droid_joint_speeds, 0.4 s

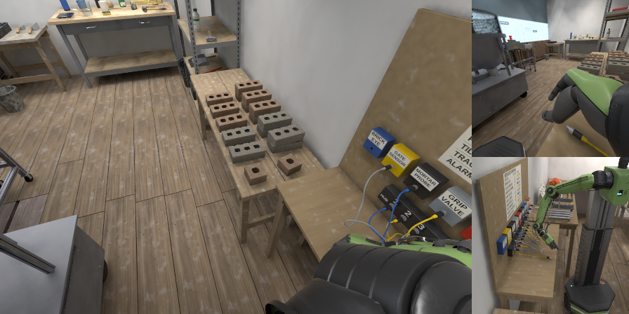R joints -57 58 67 60 77, 134 -438 919, 14 63 -77, 98 2 19, 15, tips 15 25 125, 15 68 125, 7 44 74, -10 40 66. Torso joints 868. Base. Head -34 46. Camera 117 -46 1625, 58 -39 -72, -56 -83 0

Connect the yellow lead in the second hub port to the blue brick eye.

[0.01, -0.04, -0.17, -0.30, 0.43, 0.84, 0.000, 0.000, 0.000, 0.000, 0.000, 0.000, 0.000, 0.000, 0.000, 0.000, 0.000, 0.000, 0.000, 0.000, 0.000, 0.000, 0.00, 0.00]
